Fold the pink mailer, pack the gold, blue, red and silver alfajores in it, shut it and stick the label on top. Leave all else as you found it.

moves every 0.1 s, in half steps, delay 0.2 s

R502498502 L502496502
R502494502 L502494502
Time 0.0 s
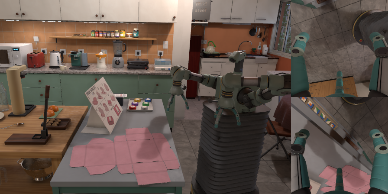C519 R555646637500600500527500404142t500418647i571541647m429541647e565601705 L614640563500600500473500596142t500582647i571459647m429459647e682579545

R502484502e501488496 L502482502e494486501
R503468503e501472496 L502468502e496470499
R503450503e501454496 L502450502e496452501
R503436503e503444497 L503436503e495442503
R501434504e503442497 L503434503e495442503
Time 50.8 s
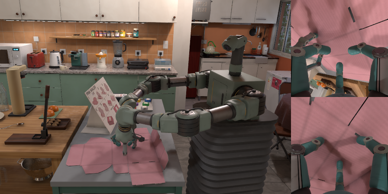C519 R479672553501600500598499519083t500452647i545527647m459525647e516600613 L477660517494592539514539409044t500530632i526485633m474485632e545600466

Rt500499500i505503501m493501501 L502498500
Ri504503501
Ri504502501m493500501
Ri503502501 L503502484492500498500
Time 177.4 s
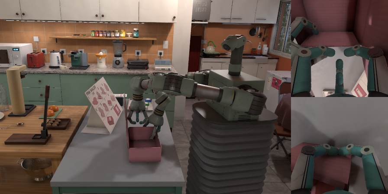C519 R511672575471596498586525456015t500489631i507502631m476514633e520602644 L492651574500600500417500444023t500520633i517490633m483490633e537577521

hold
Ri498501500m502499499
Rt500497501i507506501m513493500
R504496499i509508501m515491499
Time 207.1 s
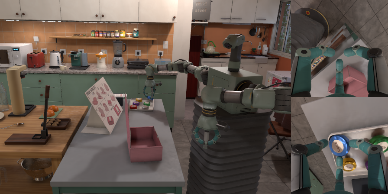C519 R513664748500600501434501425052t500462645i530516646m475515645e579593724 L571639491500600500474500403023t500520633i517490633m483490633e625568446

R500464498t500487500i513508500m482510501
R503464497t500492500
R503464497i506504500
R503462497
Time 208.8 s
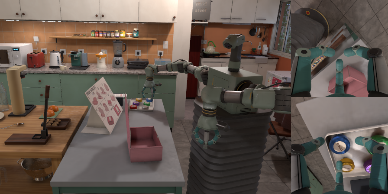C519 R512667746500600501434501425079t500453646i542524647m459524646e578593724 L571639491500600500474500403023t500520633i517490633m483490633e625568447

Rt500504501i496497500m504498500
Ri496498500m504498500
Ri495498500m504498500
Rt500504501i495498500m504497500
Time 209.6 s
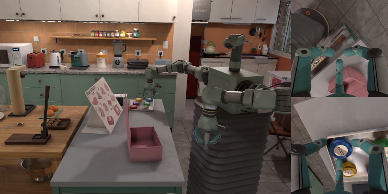C519 R513669747501600504434504425062t500458646i533519647m467519647e577594723 L572639491500600500474500403023t500520633i517490633m483490633e625568447

Rt500509499i489494496m511495496
R501510496t500516497i482490493m517491493
R501490496t500517497i482490493m518491493
R501468496
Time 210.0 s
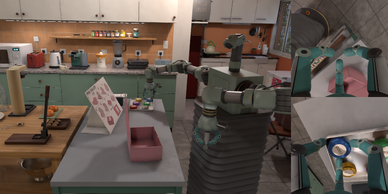C519 R513669747502600503434503425058t500457646i530517646m471516646e577594723 L571639491500600500474500403023t500520633i517490633m483490633e625568447

R500464498
Rt500508498i483493494
Rt500509498i484492494m515493495
Rt500508499i489494497m510494497
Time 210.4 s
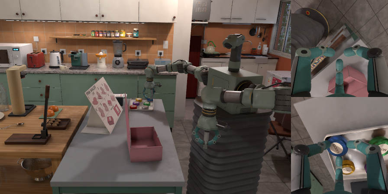C519 R512667746501600501434501425038t500471644i523512644m477512643e578593724 L571639491500600500474500403023t500520633i517490633m483490633e625568447

Ri493496498
Rm504497499
hold
R502498498
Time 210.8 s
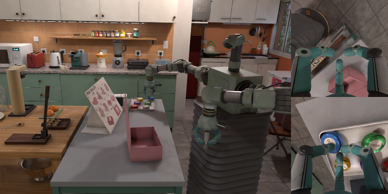C519 R512665746500600500434500425013t500480642i509506640m490506640e578593724 L571639491500600500474500403023t500520633i517490633m483490633e625568447

hold
R504498501m500499500
hold
hold
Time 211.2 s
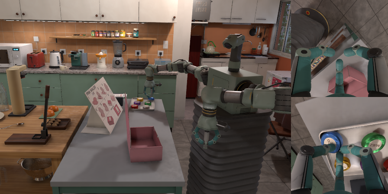C519 R512665746500600500434500425009t500481642i508506640m493505639e578593724 L571639491500600500474500403023t500520633i517490633m483490633e625568447

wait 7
R504492501t500498501i501499500m498501501
R504486501t500487504i513506505m486507506
R502482498t500473505i530516507m469517508
R500480498t500469503i536520506m464521506
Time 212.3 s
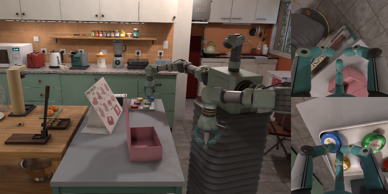C519 R513665746500600500434500425011t500480642i509506640m492505639e578593724 L571639491500600500474500403023t500520633i517490633m483490633e625568447

R501480496t500477501m472516502
R502478498
R503478497
R502480498
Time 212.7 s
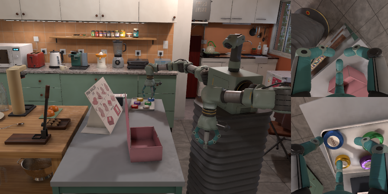C519 R512662746500600500434500425085t500448647i543525647m457525647e579592724 L571639491500600500474500403023t500520633i517490633m483490633e625568447

R502480498
R502480498
R502480498
R502480498
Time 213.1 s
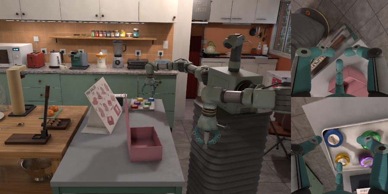C519 R513660746500600500434500425091t500446647i546526647m454527646e579592724 L571639491500600500474500403023t500520633i517490633m483490633e625568447

R502480498498500500500
R502480498
R502480498
R502480498
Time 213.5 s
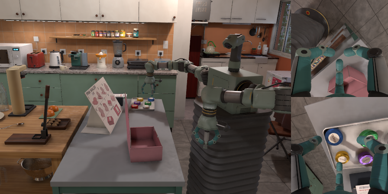C519 R513657746500600500434500425091t500446647i546527647m453527646e579591724 L571639491500600500474500403023t500520633i517490633m483490633e625568447

R502480498
R502480498
R502480498
R502482498
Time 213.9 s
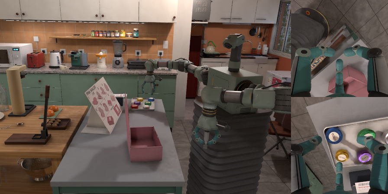C519 R512654746500600499434500425091t500446647i546527647m453527646e579591724 L571639491500600500474500403023t500520633i517490633m483490633e625568447

R502486498
hold
hold
hold
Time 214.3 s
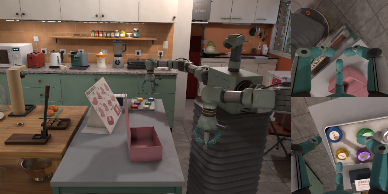C519 R512652746500600500434500425091t500446647i546527647m453527646e579591724 L571639491500600500474500403023t500520633i517490633m483490633e625568447

R461482502502522502500
R423472506502542502500
R401480505500552502500
R407502502500548500500
R424516502500540500500
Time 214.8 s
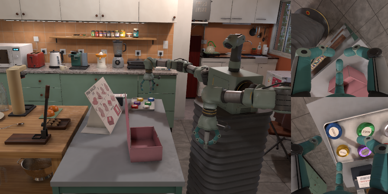C519 R507649747499600500427499431091t500446647i546526647m453527646e573593722 L572639491500600500474500403023t500520633i517490633m483490633e625568447

R453514500502528498500
R480504500
R498498500
hold
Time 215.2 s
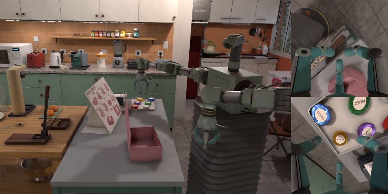C519 R493651747500600499413499452091t500446647i546527647m453527646e553596711 L571639491500600500474500403023t500520633i517490633m483490633e625568447

hold
hold
R502532498t500505500i496498500m505497500
R502564498
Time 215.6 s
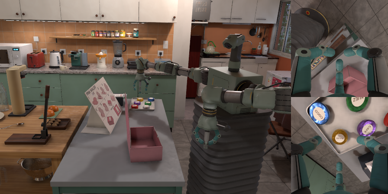C519 R492651748500600500411500454091t500446647i546527647m453527646e551596709 L571639491500600500474500403023t500520633i517490633m483490633e625568446

R504588499t500505500i496497500
R505588497t500501500i499499500m502499500
R505574497t500505500i493496500m507496500
R505558497t500502500i498499500m502499500
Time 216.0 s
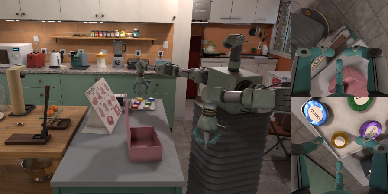C519 R492658748500600500411500454084t500450647i543525647m457524646e551600708 L571639491500600500474500403023t500520633i517490633m483490633e625568446

R502534498t500506499i492496499m508496499
Rt500499500i501501500m499501500
Rt500499500
Rm496502501
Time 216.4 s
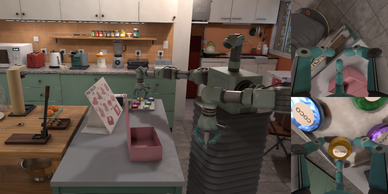C519 R492671748500600500411500454074t500454646i539522647m462522646e549605706 L571639491500600500474500403023t500520633i517490633m483490633e625568446

hold
hold
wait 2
R505494495
hold
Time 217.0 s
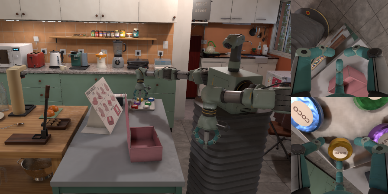C519 R492672748500600500411500454077t500453646i540523647m460523647e548605706 L571639491500600500474500403023t500520633i517490633m483490633e625568446

hold
hold
hold
hold
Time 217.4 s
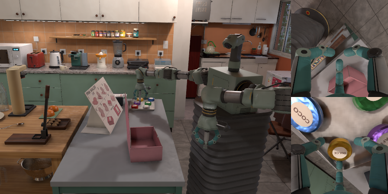C519 R492672747500600500411500454077t500453646i540523647m460523647e550605707 L571639491500600500474500403023t500520633i517490633m483490633e625568446

Rt500505500i496497500m504498500
hold
Rt500505500i496497500m505497500
Rt500505500i495498500m505497500
Rt500505500i495498500m505497500
Rt500505500i495498500m505497500
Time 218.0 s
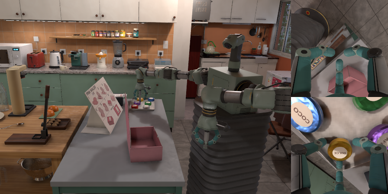C519 R492672747500600500411500454069t500458646i537521647m463521647e550605707 L571639491500600500474500403023t500520633i517490633m483490633e625568446

Rt500505500i496497500m505497500
Rt500505500i496497500m505497500
Rt500505500i495497500m505497500
Rt500502500i496498499m504498499
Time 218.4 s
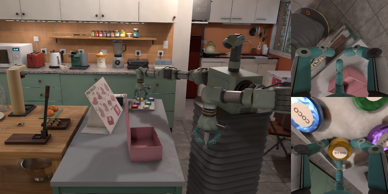C519 R492672747500600500411500454057t500464647i532519647m468518647e550605707 L571639491500600500474500403023t500520633i517490633m483490633e625568446

Rt500508498i489494496m512493496
R503498497t500514495i482489493m519489492
Rt500516494i480489492m521488491
Rm520489492
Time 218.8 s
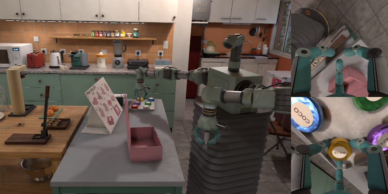C519 R492672748500600500411500454053t500466647i530517647m470517647e550605707 L571639491500600500474500403023t500520633i517490633m483490633e625568446

hold
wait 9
R504482499
R504458499
R504448499
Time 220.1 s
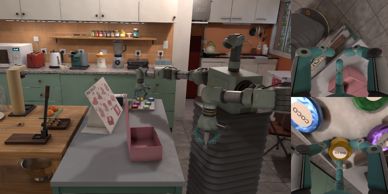C519 R492672747500600500411500454051t500467646i530517646m471517646e550605707 L571639491500600500474500403023t500520633i517490633m483490633e625568446

R505460497
hold
hold
hold
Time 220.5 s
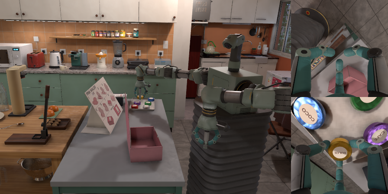C519 R492666748500600500411500454051t500467646i530517646m471517646e551603708 L571639491500600500474500403023t500520633i517490633m483490633e625568446

R504466480
R507438460
R511416433
R514414409
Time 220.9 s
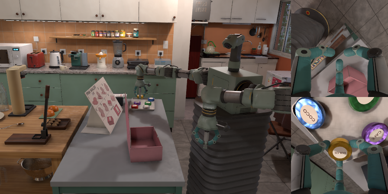C519 R492663746500600500411500454051t500467646i530517646m471517646e552602709 L571639491500600500474500403023t500520633i517490633m483490633e625568446

R517424385498496502500
R518440363498488502500
R517460346498480500500
R518478334498472500500
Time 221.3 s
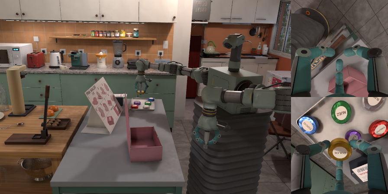C519 R494650731499600501412500453051t500467646i530517646m471517646e562597716 L571639491500600500474500403023t500520633i517490633m483490633e625568446

R518490330498468500500
R519496328498468500500
R519496328498468500500
R517498328498466500500
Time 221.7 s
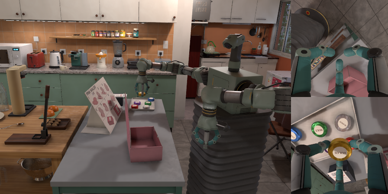C519 R497647705499600501420500440051t500467646i530517646m471517646e566596719 L571639491500600500474500403023t500520633i517490633m483490633e625568447

R519498328498466500500i480490492m519488492
R517498328498466500500e429518452
R518496330498468500500e422520442
R518496332500468500500
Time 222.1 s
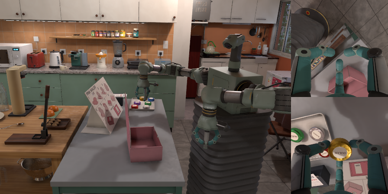C519 R499647680499600500431500427051t500467646i529517646m471517646e559599715 L571639491500600500474500403023t500520633i517490633m483490633e625568447

R518496332500468500500
R518496330500466500500
R518496330500466500500
R518496330498466500500
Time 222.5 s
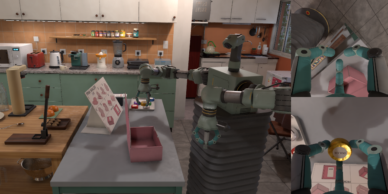C519 R502647648499600500448500415051t500467646i529517646m471516646e546602704 L571639491500600500474500403023t500520633i517490633m483490633e625568447

R518496332498468500500
R520498332498468500500
R520498332500468500500e430490360
R520498332500468500500
